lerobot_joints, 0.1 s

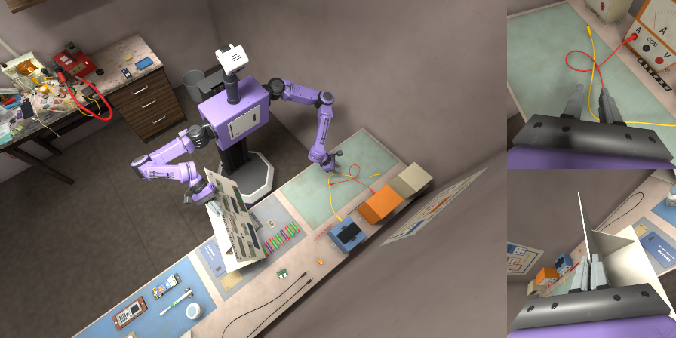R joints 99 96 116 127 62 82 43, 485 -369 390, 81 9 -58, -27 -82 -50, 7. L joints 66 52 102 107 -9 115 60, 581 310 80, 50 50 -71, 71 -71 0, 30. Torso joints 716. Base. Camera 814 -382 1363, -37 22 -90, 59 80 -5
{"right_j1.pos": 99.2, "right_j2.pos": 95.6, "right_j3.pos": 115.9, "right_j4.pos": 126.7, "right_j5.pos": 62.2, "right_j6.pos": 82.4, "right_j7.pos": 42.7, "right_grip.pos": 7, "left_j1.pos": 65.8, "left_j2.pos": 52.1, "left_j3.pos": 101.6, "left_j4.pos": 106.7, "left_j5.pos": -8.9, "left_j6.pos": 114.9, "left_j7.pos": 60.2, "left_grip.pos": 32, "t1.pos": 716.1, "forward.pos": 0.0, "left.pos": 0.0, "turn_left.pos": 0.0}

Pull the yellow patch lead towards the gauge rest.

{"right_j1.pos": 99.3, "right_j2.pos": 95.7, "right_j3.pos": 115.9, "right_j4.pos": 126.8, "right_j5.pos": 62.3, "right_j6.pos": 82.3, "right_j7.pos": 42.9, "right_grip.pos": 0, "left_j1.pos": 64.6, "left_j2.pos": 52.0, "left_j3.pos": 102.1, "left_j4.pos": 106.1, "left_j5.pos": -9.1, "left_j6.pos": 113.9, "left_j7.pos": 60.6, "left_grip.pos": 32, "t1.pos": 716.4, "forward.pos": 0.0, "left.pos": 0.0, "turn_left.pos": 0.0}
